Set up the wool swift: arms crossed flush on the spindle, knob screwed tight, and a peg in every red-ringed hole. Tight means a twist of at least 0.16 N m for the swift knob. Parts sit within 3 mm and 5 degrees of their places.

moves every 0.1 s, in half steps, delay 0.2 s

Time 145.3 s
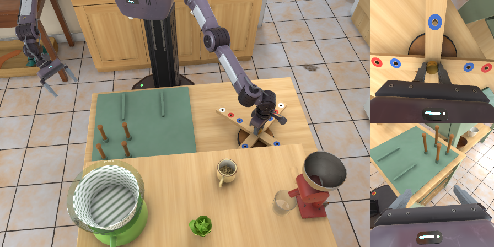C555 R355772493555571455442494419110e316698597 L575798447500600501432501427029e528720513

L498496501498592501500
L498496501498604501500e495536517
L498496501498606501500
L498496501498606501500
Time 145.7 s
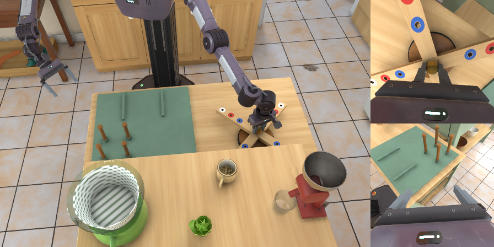C555 R355772493555571455442494419110e316698597 L575798446500600501406500465029e527724514

L498496501498606501500
L500496503498606501500
L500496503500606503500
L500496503501604502500
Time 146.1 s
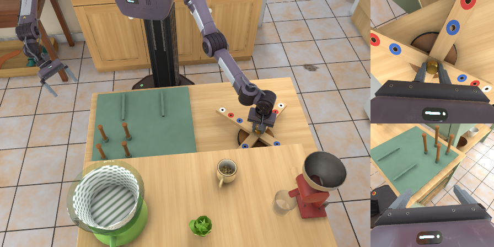C555 R355772493555571455442494419110e316698597 L575798446501600500410500543029e527733519

L500496503501604502500
L500496503501606502500
L501496502501606502500
L501496502501604502500
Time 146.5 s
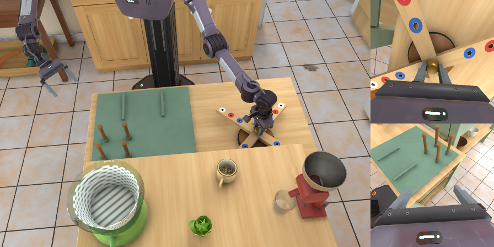C555 R355772493555571455442494419110e316698597 L575798447500600500468500595029e528738523

L501496502500604500500
L500496500500604500500
L500496500500604500500
L500496500500606500500
